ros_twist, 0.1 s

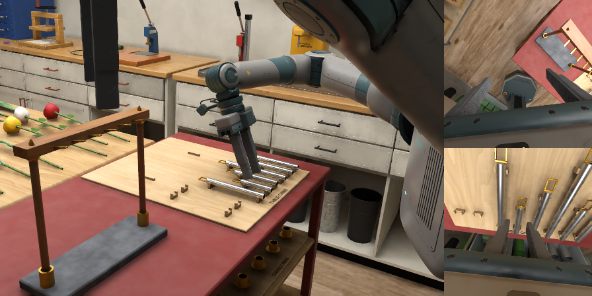R 422 -389 63, -36 17 -92, -43 -90 0, 38. L 620 205 418, 0 0 -100, 42 -91 0, 128. Base. Camera 431 755 550, 6 -94 -35, -100 -8 5

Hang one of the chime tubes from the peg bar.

right_twist: {linear: {x: -0.033, y: 0.011, z: -0.075}, angular: {x: 0.00, y: 0.00, z: 0.00}}
right_gripper: {position: 0.038}
left_twist: {linear: {x: 0.000, y: 0.000, z: 0.000}, angular: {x: 0.00, y: 0.00, z: 0.00}}
left_gripper: {position: 0.128}
cmd_vel: {linear: {x: 0.000, y: 0.000}, angular: {z: 0.00}}
